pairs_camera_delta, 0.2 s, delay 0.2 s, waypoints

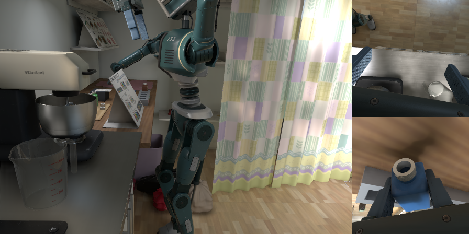R -354 -173 1844, 27 79 55, -69 -24 68, 43. L -102 -236 732, 27 93 26, -8 29 -95, 110. Base. Camera 1321, 5 -95 -30

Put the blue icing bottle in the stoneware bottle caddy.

R: position x=+22 y=-36 z=+27 rotation rx=-11.1 ry=+3.5 rz=+14.7 grip=-10 | L: position x=+0 y=+0 z=+0 rotation rx=+0.0 ry=-0.1 rz=+0.2 | base forward=-1 left=+0 turn_left=+0.0
